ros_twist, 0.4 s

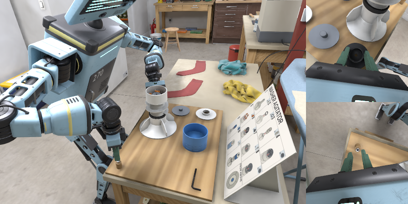R 343 -364 846, 0 0 -100, -51 86 0, 27. L 370 92 820, 32 -63 -71, -89 -45 -1, 45. Camera 698 -890 1443, -29 81 -51, 95 31 -5

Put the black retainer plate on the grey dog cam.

right_twist: {linear: {x: 0.000, y: 0.000, z: 0.000}, angular: {x: 0.00, y: 0.00, z: 0.00}}
right_gripper: {position: 0.027}
left_twist: {linear: {x: 0.015, y: -0.044, z: 0.254}, angular: {x: 0.00, y: -0.01, z: -0.21}}
left_gripper: {position: 0.033}
